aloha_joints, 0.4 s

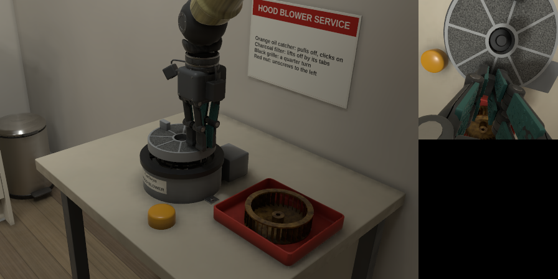R joints 107 37 39 105 95 48 -16, 701 -230 131, 0 0 -100, 97 -26 0, 11. Torso joints 798. Camera 3 -684 532, 76 47 -44, 54 -84 2
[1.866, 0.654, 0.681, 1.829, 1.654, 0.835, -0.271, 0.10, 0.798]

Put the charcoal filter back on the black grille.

[1.841, 0.646, 0.676, 1.815, 1.638, 0.814, -0.264, 0.00, 0.798]
